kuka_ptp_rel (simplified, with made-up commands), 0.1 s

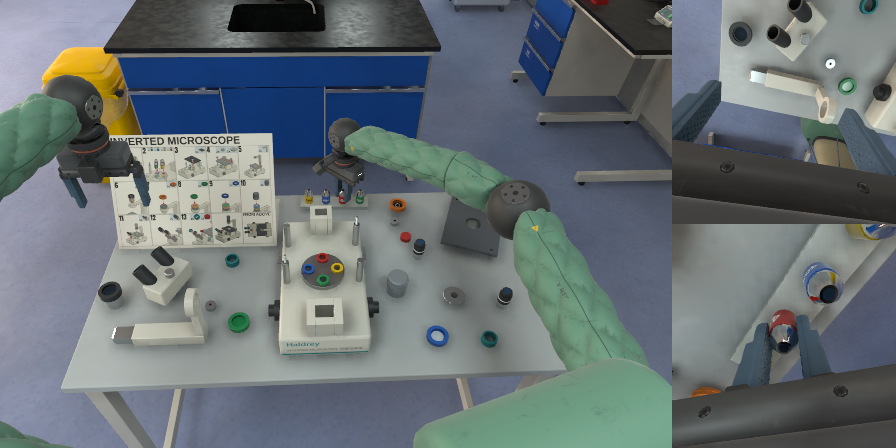R joints 96 -1 -112 45 -70 79 -93, 1006 113 39, 0 0 -100, 71 71 0, 24. L joints -15 118 23 100 117 -90 19, 669 585 338, 0 0 -100, 0 -100 0, 110. Torso joints 578. Camera -24 206 950, 71 -5 -71, -6 -100 2

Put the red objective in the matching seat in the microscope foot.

R: PTP_REL {A1 0.26, A2 0.05, A3 0.12, A4 0.03, A5 0.08, A6 0.27, A7 -0.02}
R: GRIP(12.5)
